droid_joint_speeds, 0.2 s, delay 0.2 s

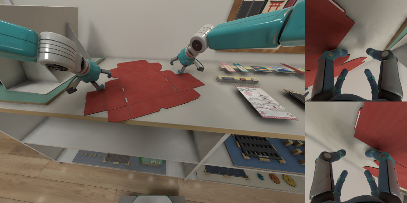R joints 66 20 -66 41 45 -35 -42, 727 -151 836, 70 14 -71, -6 99 14, 66, tips 0 -40 123, 37 0 123, 0 40 123, -41 0 123. L joints 64 50 -88 98 21 -58 16, 575 241 834, 71 4 -70, -20 97 -14, 66, tips 0 40 123, 35 0 122, 0 -40 123, -40 0 123. Torso joints 464. Base. Head 0 42. Camera 160 0 1064, 74 0 -67, 0 -100 0

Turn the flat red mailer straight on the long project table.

[-0.06, 0.14, -0.01, 0.31, -0.15, -0.10, 0.19, 0.47, 0.000, 0.000, 0.000, 0.009, 0.000, 0.001, 0.000, 0.000, 0.000, 0.000, 0.000, 0.000, 0.01, -0.05, 0.01, 0.06, -0.01, -0.10, 0.03, 0.47, 0.000, 0.000, 0.000, 0.014, 0.000, 0.001, 0.000, 0.000, 0.000, 0.000, 0.000, 0.000, 0.000, 0.000, 0.000, 0.00, 0.00, 0.00]
